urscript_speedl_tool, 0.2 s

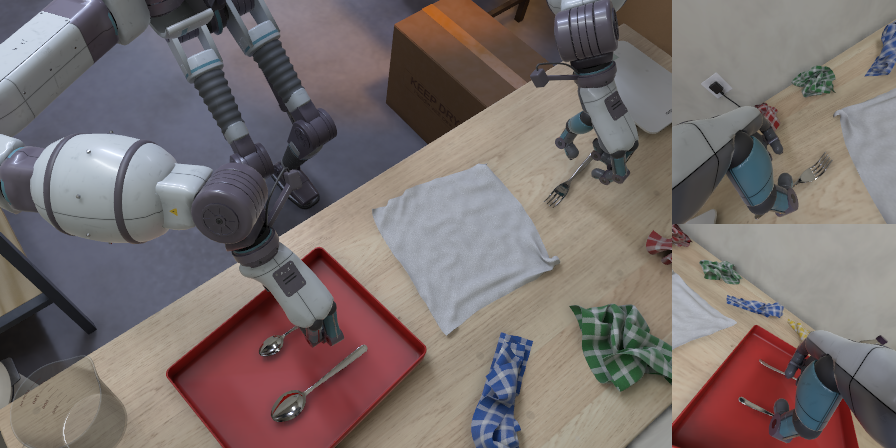R -46 861 326, 0 100 0, 64 -1 -77, 24, tips 24 24 135, 26 83 135, 8 54 93. L 452 866 621, 0 100 -1, -64 0 77, 22, tips 24 -27 134, 26 -83 135, 8 -55 93. Base. Camera 1790, 0 87 50, 100 0 0

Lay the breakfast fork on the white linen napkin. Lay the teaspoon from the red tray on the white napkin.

speedl(in_tool([-0.047, -0.038, 0.027, -0.02, 0.00, 0.18]), a=5) # right
rq_move(225) # right
set_thumb([-0.001, 0.031, -0.002]) # right
set_index([0.000, 0.000, 0.000]) # right
set_middle([0.000, 0.000, 0.000]) # right
speedl(in_tool([-0.042, 0.021, 0.024, 0.02, -0.01, -0.24]), a=5) # left
rq_move(228) # left
set_thumb([0.000, -0.013, 0.001]) # left
set_index([0.000, 0.000, 0.000]) # left
set_middle([0.000, 0.000, 0.000]) # left
set_base([0.000, 0.000, 0.00])
